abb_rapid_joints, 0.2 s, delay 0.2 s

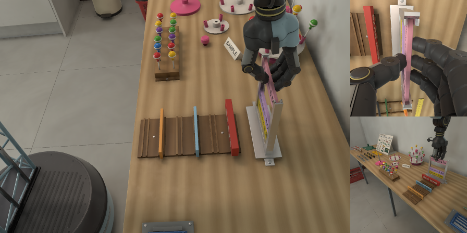R joints -8 61 -10 67 14 46 -11, 937 38 205, 11 2 -99, 99 9 12, 1, tips 0 -13 175, 30 11 178, 0 11 178, -30 11 178. Torso joints 688. Camera 822 -573 762, -14 64 -75, 99 10 -10
MoveAbsJ [-7.8,61.5,-10.5,67.3,13.9,45.8,-11.0], vmax, fine, tool0;
g_MoveTo 0.9;
Set_thumb [0.0,-13.4,175.1];
Set_index [30.3,10.5,177.7];
Set_middle [0.0,10.8,177.7];
Set_ring [-30.3,11.1,177.8];
Set_torso [688.1];

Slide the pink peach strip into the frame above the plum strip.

MoveAbsJ [-7.4,66.2,-9.7,66.0,14.0,42.2,-11.1], vmax, fine, tool0;
g_MoveTo 0.0;
Set_thumb [0.0,26.1,149.3];
Set_index [30.3,-10.2,167.5];
Set_middle [0.0,-11.3,167.1];
Set_ring [-30.3,-10.4,167.4];
